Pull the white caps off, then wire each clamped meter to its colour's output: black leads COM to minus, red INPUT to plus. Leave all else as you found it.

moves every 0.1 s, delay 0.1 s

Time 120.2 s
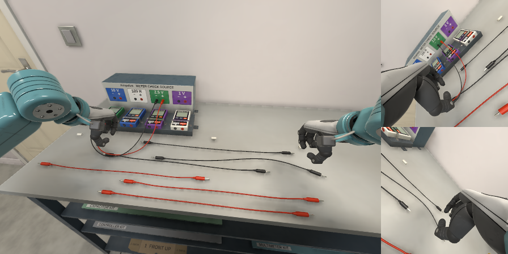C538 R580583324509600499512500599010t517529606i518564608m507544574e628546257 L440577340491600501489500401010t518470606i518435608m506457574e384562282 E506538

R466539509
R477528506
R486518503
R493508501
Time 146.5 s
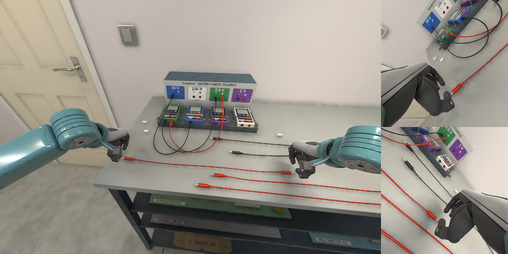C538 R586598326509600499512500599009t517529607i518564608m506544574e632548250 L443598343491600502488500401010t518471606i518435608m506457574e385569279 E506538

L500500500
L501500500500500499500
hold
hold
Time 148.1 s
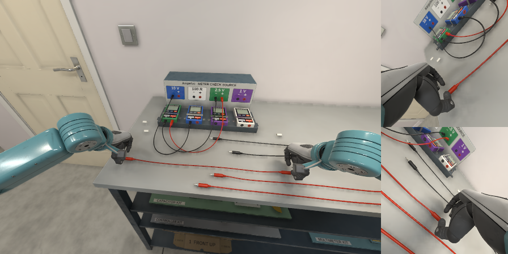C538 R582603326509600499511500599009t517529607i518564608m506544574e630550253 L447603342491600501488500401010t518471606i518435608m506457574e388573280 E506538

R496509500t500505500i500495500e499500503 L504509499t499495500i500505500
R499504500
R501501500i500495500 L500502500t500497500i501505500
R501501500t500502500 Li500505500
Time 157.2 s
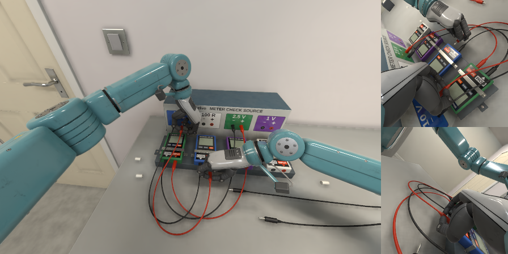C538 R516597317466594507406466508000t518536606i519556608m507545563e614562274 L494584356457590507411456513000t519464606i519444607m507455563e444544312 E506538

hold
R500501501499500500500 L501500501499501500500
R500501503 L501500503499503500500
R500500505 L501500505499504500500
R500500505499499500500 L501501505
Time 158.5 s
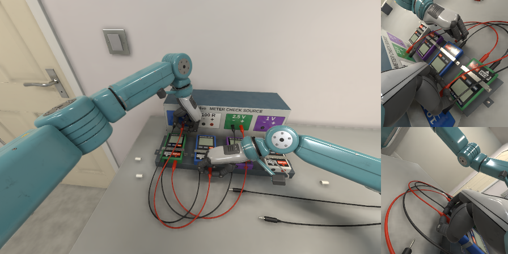C538 R516597321466594505406466508000t519536606i519555608m507545563e612562276 L495585360458590511411457517000t519464606i519444607m507455563e448543312 E506538

hold
hold
hold
hold
R501500505 L499500505501501500500
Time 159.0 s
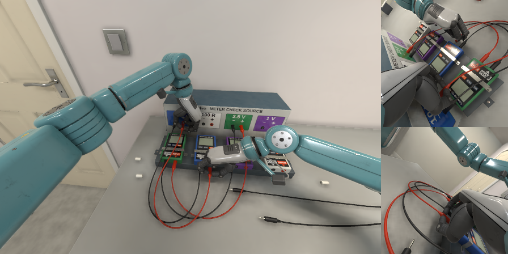C538 R516597321466594506406466508000t519535606i519555608m507545563e612562276 L495585360458590511411457517000t519464606i519444607m507455563e448543312 E506538

R502500508 L499500508501503500500
R503500511 L499500510502503500500
R503501510499500501500 L500500509502503500500
R503500511 L499500511503503500500
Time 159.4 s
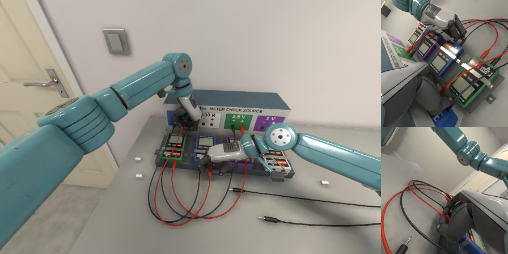C538 R516597323466594505406466507000t519535606i519555608m507545563e611562277 L495585363459590514412457520000t520464606i519444607m507455563e450543312 E506538

R503501513500500500500 L499500513503503499500t498489494
hold
hold
R503500508 Lt499487492i503513492
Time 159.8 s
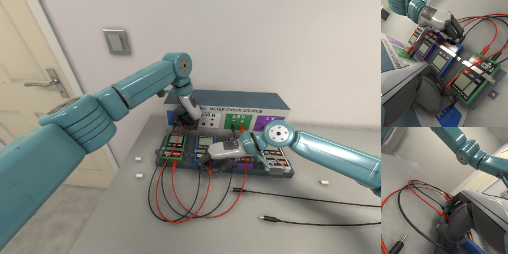C538 R517597325466594505406466507000t520535606i520555607m507545563e610563278 L496584364460590518413457522000t521464606i519444608m507455563e450542312 E506538

hold
R503501507
R503501506 L498501504
R503501504 L498501502
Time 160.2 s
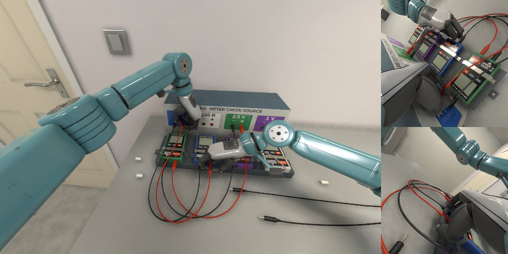C538 R517597325466594505406465507000t520536606i520555607m507545563e610563278 L495584364460590518413457522000t521463606i519444608m507455563e450543312 E506538

R502501501 L498501500
R502501500t499509497i502489492 L498501498t498491495i502510494
Rt499503499i500496498 Lt500497498i501504498
Rt501499500i501500500 Lt501501500i500499500
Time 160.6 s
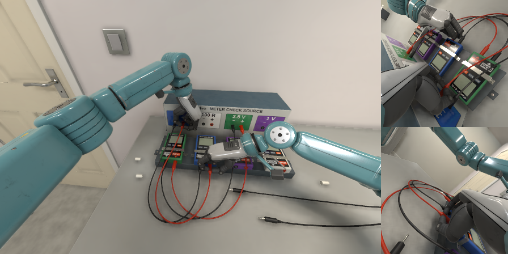C538 R517597324466594505406465507000t519536606i519556608m507545563e610562277 L495584363460590518412457522000t520464606i518443608m507455563e448543312 E506538

Rt501498500i501501500 Li500499500
Rt501498500i501501500 Lt501502500i500498500
Rt500497501i500502500 Lt501503501i500498500
Rt499495501i499506499m500500502 Lt500505501i499494500m500500502
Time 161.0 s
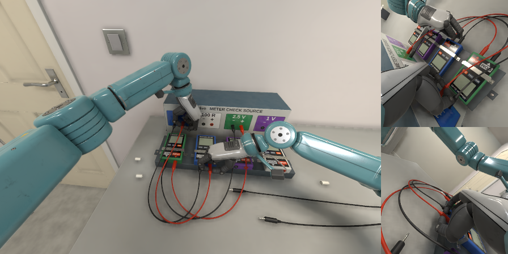C538 R517597324466594505406466507004t520533607i520559608m507545563e610562277 L495585363460590518412457522004t522466606i518441608m507455563e448543312 E506538

Ri499507499m500499506 Lt498505501m500501506
Rt498499500i498506500m500498507 Lt497502500
Rt498500499i499502500m500499507 Lt497501500i500499500m500500506
Ri499499500m500500505 Lm500500506
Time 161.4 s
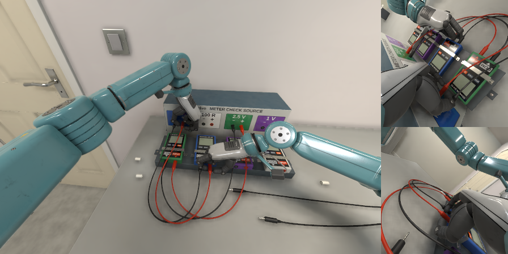C538 R517597324466594505406466507009t519530607i518565608m507543570e610562277 L495585363460590518412457522009t519470607i518436608m507456569e448543312 E506538

Rm500501504
Ri500499500 Lt499500500
Lm500500502
R500498499 L500498499
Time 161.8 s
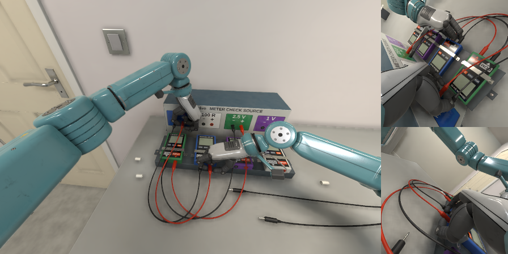C538 R517597324466594505406466507009t518530606i518564607m507544574e610563277 L495585363460590518412457522009t518470607i518436608m507457573e448543312 E506538

R501489494500501500500 L498489493500499500500
R504479489499503499500t500499500i500501500 L495479487500496499500t500501500
R512478488498509498500 L488479484502490498500
R520482492498515497500e523478483 L481486486503484496500e459501498
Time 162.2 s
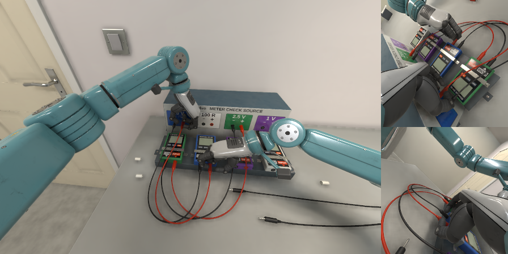C538 R519591321468594506407467513009t518530606i518564607m507544574e614558274 L492578359460590516411458515009t518470606i518436608m507457574e440542312 E506538

R530487497497521496500e526476477 L473494488504478495500
R537490501496525496500e525478473 L469498489504473494500
R540492502495528495500 L467500489505471493500
R541492502495528495500 L467500489505471492500
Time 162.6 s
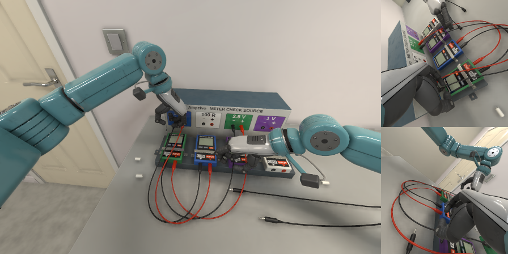C538 R534586320476597511415474546010t518529606i518565607m507544574e625549263 L480576353464593508408466479009t518470607i518436608m507457574e420545309 E506538

R541492503495528495500 L467500489505471492500
R541492503495529494500 L467501489505471493500
R540492503495529494500 L466501489505470493500
R540492504495529494500 L466500489505470493500
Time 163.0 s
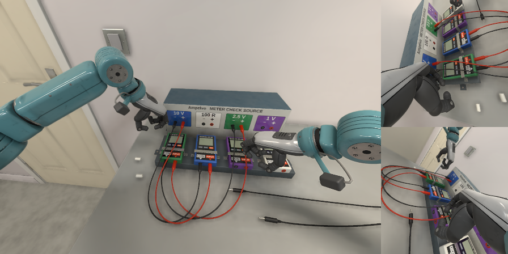C538 R552583321489599511440484579010t518529606i518565607m507544574e630544253 L466577349472596502423479440009t518471607i518436608m507457574e402549300 E506538

R541493504495529494500 L467500489505471493500
R541493504496529494500 L467500489504471493500
R541493503496528494500 L466500488504471493500
R541492504495528494500e501492498 L466500488505470493500
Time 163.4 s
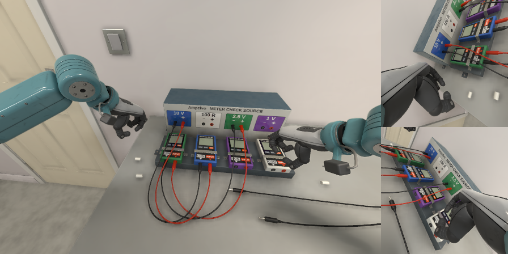C538 R570580322501600507477493597010t518529606i518565607m507544574e632542249 L452577344482598499454491412009t518471607i518436608m507457574e389550290 E506538

R541492504495528495500e499492501 L467500488505470493500
R538493504496527495500e499492502 L469501489505473494500
R524496502497517496500 L480500493503483496500
hold
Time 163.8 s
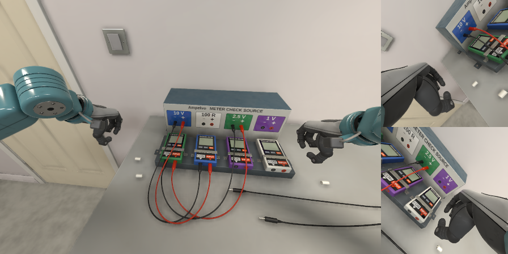C538 R585577323508600500512499599010t518529606i518565607m507544574e632539250 L440577340491600501488500401009t518471607i518436608m507457574e380549280 E506538

hold
hold
hold
R500500500
B499498500
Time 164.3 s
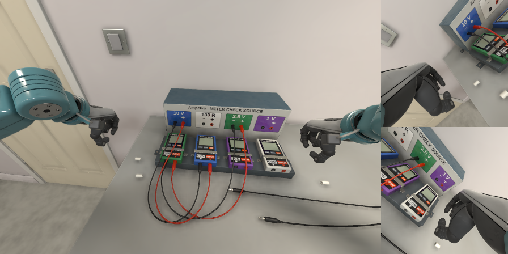C538 R585577323509600499512500599010t518529606i518565607m507544574e632539250 L440577340491600501488500401009t518471607i518436608m507457574e380549280 E506538

B497492500
B494484500
B491476500
B488468500
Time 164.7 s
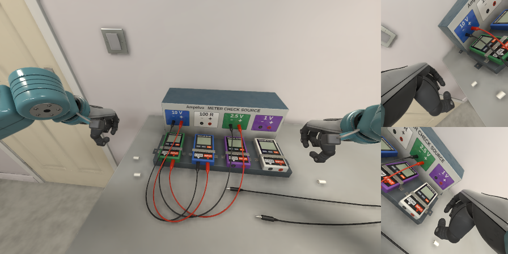C538 R586577323509600499512500599010t518529606i518565607m507544574e633539249 L440577340491600501488500401009t518471607i518436608m507457574e382549279 E506538

B486461500
B484454500
L501500500 B482449500
B480444499
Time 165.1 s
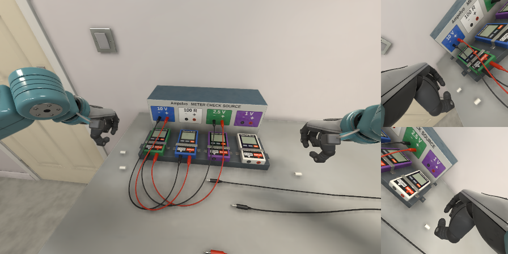C538 R585577323509600499512500599010t518529606i518565607m507544574e635539248 L440577340491600501488500401009t518471607i518436608m507457574e383549279 E506538

B478440499
B477438500
B477436500
B477435500
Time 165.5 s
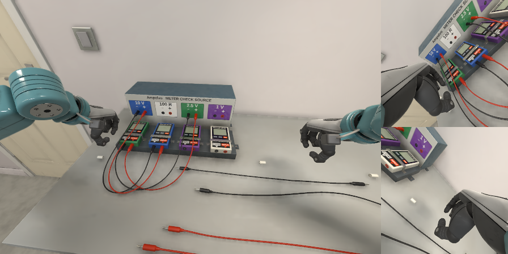C538 R585577323509600499512500599010t518529606i518565607m507544574e635539248 L440577340491600501488500401009t518471607i518436608m507457574e384549279 E506538

B477435500
B477437500
B478440499
B479443499
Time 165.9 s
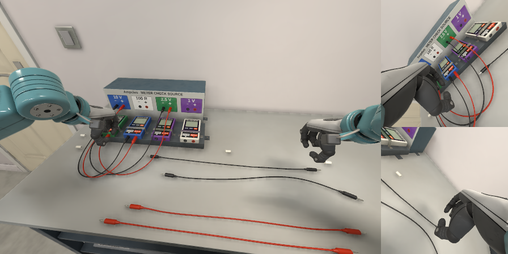C538 R585577323509600499512500599010t518529606i518565607m507544574e635539248 L440577340491600501488500401009t518471607i518436608m507457574e383549279 E506538

B481447500
B483453500
B485459500
B488466500
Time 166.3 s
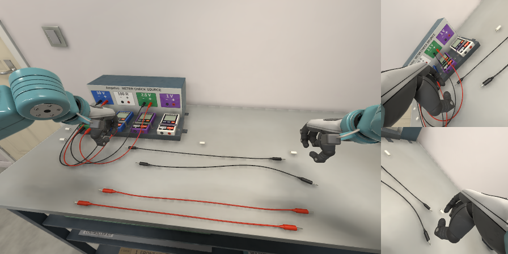C538 R585577323509600499512500599010t518529606i518565607m507544574e631539250 L440577340491600501488500401009t518471607i518436608m507457574e380549280 E506538

B490473500
B493481500
B496490500
hold
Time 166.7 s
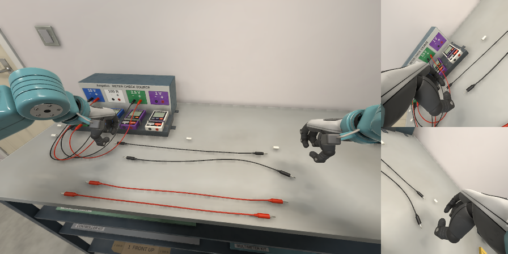C538 R585577323509600499512500599010t518529606i518565607m507544574e632539250 L440577340491600501488500401009t518471607i518436608m507457574e380550280 E506538

hold
hold
hold
hold
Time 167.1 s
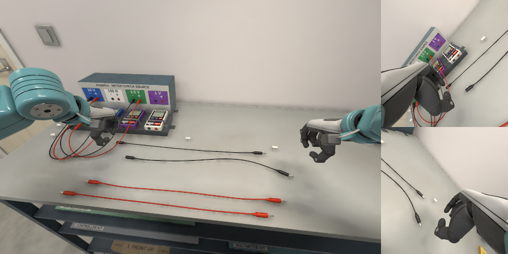C538 R585577323509600499512500599010t518529606i518565607m507544574e632539250 L440577340491600501488500401009t518471607i518436608m507457574e380549280 E506538

hold
R498521500500512500500 L503521505500502500500
R496541501500523500500 L506540509500504500500
R494546502500526500500 L506547510500504500500
